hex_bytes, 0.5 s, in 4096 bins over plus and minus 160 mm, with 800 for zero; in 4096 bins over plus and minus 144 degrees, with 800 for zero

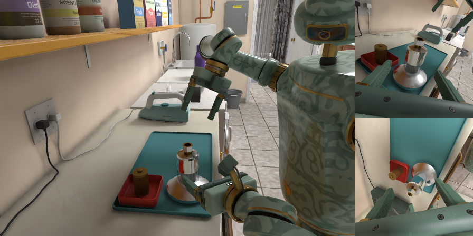R 56 251 658, -39 89 -22, 85 44 28, 86. L 56 348 472, -40 21 89, 91 0 41, 90. Base. Camera 470, -1 38 92, 100 3 0

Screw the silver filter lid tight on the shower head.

done
